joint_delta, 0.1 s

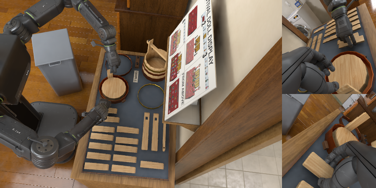R joints 92 29 -115 92 117 -35 -46, 494 -16 38, 3 -1 -100, -1 100 -1, 26, tips 12 19 104, 20 58 106, 5 59 105, -8 33 52, -17 33 47. L joints 105 56 -111 102 115 -48 -22, 515 176 159, -8 -3 -100, -51 86 1, 20, tips 12 -23 104, 20 -56 105, 5 -56 105, -9 -34 52, -18 -33 48. Torso joints 620. Base. Camera 669 -495 1183, 2 46 -89, 99 8 6

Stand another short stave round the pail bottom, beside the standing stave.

R594476447560400538579485t501511498i499494498m500495499r500500499l500500498 L522411487412545467659500t500500500i500501500m500501500r500500501l500499501 B500500500
